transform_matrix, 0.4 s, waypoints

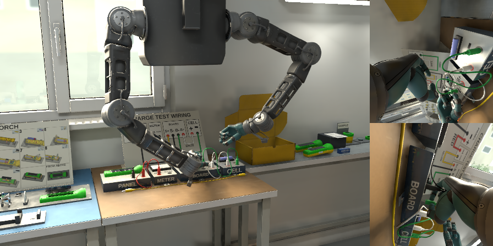R -63 117 70, -37 88 -29, -93 -34 16, 0, tips 17 36 107, 22 57 109, 6 46 63, -10 44 55. L -70 198 148, -5 -85 -52, 100 -5 -1, 13, tips 17 -27 106, 17 -67 108, 6 -44 74, -10 -40 66. Base. Camera 1320 -423 543, -93 30 -19, 31 95 -2
right matrix: -0.040 -0.927 -0.374 -0.063 -0.329 -0.341 0.881 0.117 -0.943 0.158 -0.291 0.070; gripper: 0.000; thumb: 0.017 0.036 0.107; index: 0.022 0.057 0.109; middle: 0.006 0.046 0.063; ring: -0.010 0.044 0.055
left matrix: 0.017 0.999 -0.047 -0.070 0.520 -0.049 -0.853 0.198 -0.854 -0.011 -0.520 0.148; gripper: 0.013; thumb: 0.017 -0.027 0.106; index: 0.017 -0.067 0.108; middle: 0.006 -0.044 0.074; ring: -0.010 -0.040 0.066
base: 0.000 0.000 0.000

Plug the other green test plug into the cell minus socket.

right matrix: -0.026 -0.929 -0.370 -0.062 -0.330 -0.341 0.880 0.117 -0.943 0.145 -0.298 0.067; thumb: 0.019 0.055 0.095; index: 0.022 0.039 0.097; middle: 0.007 0.045 0.063; ring: -0.010 0.044 0.056
left matrix: 0.017 0.999 -0.047 -0.069 0.520 -0.049 -0.853 0.199 -0.854 -0.010 -0.520 0.148; index: 0.018 -0.067 0.108; ring: -0.010 -0.040 0.065
base: 0.000 0.000 -0.001
